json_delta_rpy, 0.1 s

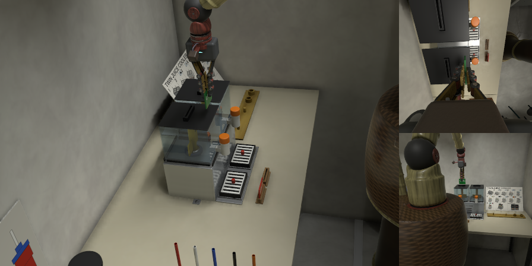R 575 410 396, 0 -1 -100, -78 -63 1, 3. Base. Camera -530 1111 1164, 70 -41 -58, -57 -82 -10

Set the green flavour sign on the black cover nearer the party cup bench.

{"arm": {"position": {"x": 10.6, "y": 14.9, "z": -1.1}, "grip": 0.00}}
